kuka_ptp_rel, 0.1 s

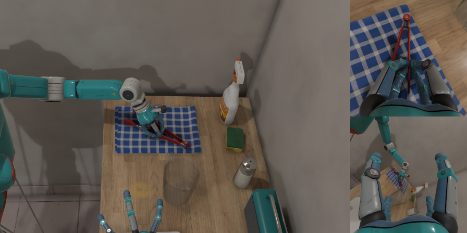R joints 52 31 1 82 -61 92 -145, 483 -156 372, -18 98 -8, 97 19 14, 126, tips 0 -73 123, 72 0 123, 0 72 123, -72 0 123. L joints 32 37 -12 80 -126 69 -59, 604 338 29, 52 -32 -79, 20 -86 48, 4, tips 0 9 122, 7 0 123, 0 -8 123, -9 0 123. Torso joints 533. Camera 450 -618 1301, 14 63 -77, 99 -8 11

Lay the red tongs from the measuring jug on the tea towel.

R: PTP_REL {A1 0.01, A2 0.00, A3 0.00, A4 -0.05, A5 0.00, A6 0.02, A7 -0.03}
L: GRIP(3.8)
L: SET_thumb({thumb_x 0.0, thumb_y 2.2, thumb_z 0.1})
L: SET_index({index_x 2.2, index_y 0.0, index_z 0.1})
L: SET_middle({middle_x 0.0, middle_y -2.1, middle_z 0.1})
L: SET_ring({ring_x -2.2, ring_y 0.0, ring_z 0.1})
